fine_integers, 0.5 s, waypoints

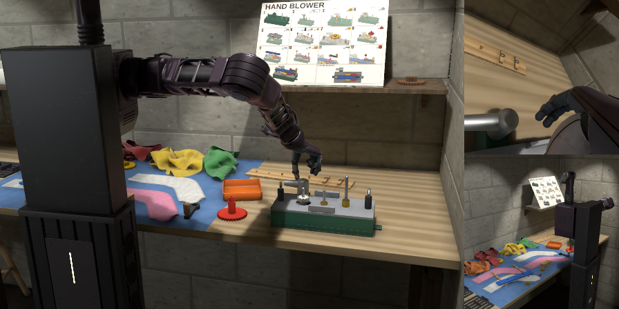R 218 -531 125, 4 -1 -100, 71 -71 4, 46, tips 13 10 104, 20 68 105, 5 69 105, -8 34 56, -18 33 50. Base. Camera -1067 -664 579, 92 25 -29, 25 -97 -4
21840,-53057,12477,28789,11903,519,4591,1252,1003,10410,1984,6840,10548,499,6867,10548,-799,3356,5556,-1799,3310,4983,0,0,0

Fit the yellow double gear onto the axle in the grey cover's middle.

32940,-37740,10612,27509,14738,633,4581,1258,1005,10412,1980,6828,10543,496,6874,10544,-814,3434,5550,-1746,3316,4913,-7,3,-2
